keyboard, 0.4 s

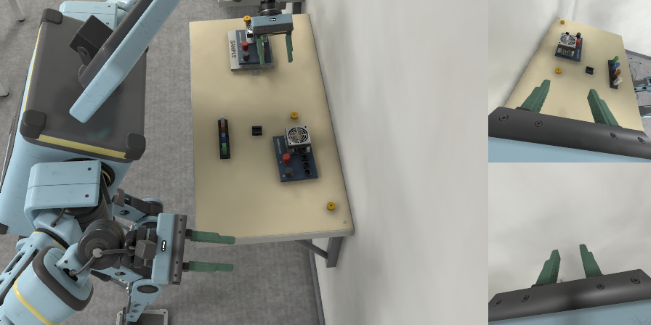R -53 880 428, 98 17 -2, -6 26 -96, 36. L 60 1153 1162, 10 58 -81, -99 0 -12, 68. Base. Camera 1272, -2 82 57, 100 3 0

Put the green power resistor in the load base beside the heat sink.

R> d38 r32 w35 i3 q8 l12
